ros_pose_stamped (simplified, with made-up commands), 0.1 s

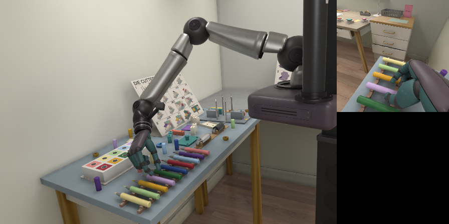R 284 464 49, -52 -11 -85, -29 96 6, 13, tips 15 27 125, 15 66 125, 6 44 74, -10 40 66, -22 39 60. Base. Camera -356 853 420, 78 -58 -25, -61 -78 -11
pose: {position: {x: 0.2844, y: 0.4636, z: 0.0491}, orientation: {x: 0.147, y: -0.949, z: 0.014, w: 0.278}}
gripper: {position: 0.0131}
thumb: {thumb_x: 0.0147, thumb_y: 0.0269, thumb_z: 0.1246}
index: {index_x: 0.0150, index_y: 0.0660, index_z: 0.1254}
middle: {middle_x: 0.0062, middle_y: 0.0439, middle_z: 0.0743}
ring: {ring_x: -0.0098, ring_y: 0.0401, ring_z: 0.0663}
little: {little_x: -0.0215, little_y: 0.0392, little_z: 0.0596}
base: {forward: 0.0000, left: 0.0000, turn_left: 0.000}

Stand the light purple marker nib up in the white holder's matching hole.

pose: {position: {x: 0.2844, y: 0.4633, z: 0.0454}, orientation: {x: 0.146, y: -0.949, z: 0.014, w: 0.278}}
gripper: {position: 0.0132}
thumb: {thumb_x: 0.0146, thumb_y: 0.0270, thumb_z: 0.1246}
index: {index_x: 0.0147, index_y: 0.0665, index_z: 0.1254}
middle: {middle_x: 0.0061, middle_y: 0.0437, middle_z: 0.0740}
ring: {ring_x: -0.0099, ring_y: 0.0402, ring_z: 0.0667}
little: {little_x: -0.0214, little_y: 0.0393, little_z: 0.0596}
